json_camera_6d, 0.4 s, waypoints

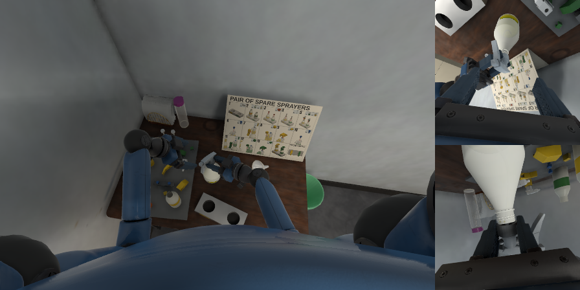R -26 72 894, -80 -23 55, -50 76 -42, 32. L -111 36 792, 55 20 81, -36 -82 44, 93. Base. Camera 990, 0 -47 -88
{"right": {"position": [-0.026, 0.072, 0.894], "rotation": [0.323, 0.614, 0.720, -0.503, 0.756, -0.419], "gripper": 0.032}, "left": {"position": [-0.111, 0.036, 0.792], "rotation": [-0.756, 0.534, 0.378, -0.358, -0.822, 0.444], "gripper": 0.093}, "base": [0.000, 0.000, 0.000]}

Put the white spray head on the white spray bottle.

{"right": {"position": [-0.025, 0.076, 0.900], "rotation": [0.238, 0.575, 0.783, -0.497, 0.765, -0.410], "gripper": 0.000}, "left": {"position": [-0.111, 0.036, 0.792], "rotation": [-0.756, 0.534, 0.378, -0.358, -0.822, 0.444], "gripper": 0.093}, "base": [0.000, 0.000, 0.000]}
